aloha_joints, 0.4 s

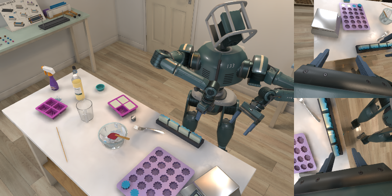R joints 119 14 -109 107 -63 82 15, 356 -36 1085, -6 -16 -98, -93 36 0, 54. L joints 82 70 -71 136 79 -63 -151, 414 162 1118, 49 -43 -76, -65 -76 2, 84. Torso joints 458. Base. Camera 1369 39 2053, -71 -27 -65, -34 94 -2
[1.439, 1.215, -1.244, 2.369, 1.373, -1.108, -2.634, 0.77, 2.068, 0.249, -1.901, 1.865, -1.102, 1.435, 0.254, 0.49, 0.458, 0.000, 0.000, 0.000]

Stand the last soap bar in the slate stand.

done
